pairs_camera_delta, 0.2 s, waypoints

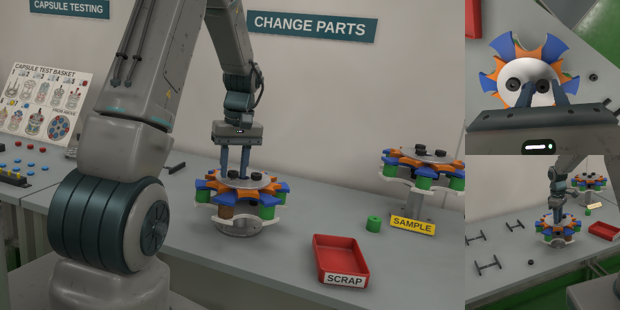R 2 40 943, -9 95 31, -97 -1 -26, 36. Base. Camera 476, 8 -95 -30

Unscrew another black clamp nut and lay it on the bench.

position x=+0 y=+0 z=+0 rotation rx=-0.6 ry=+6.6 rz=+2.1 | base forward=+0 left=+0 turn_left=+0.0
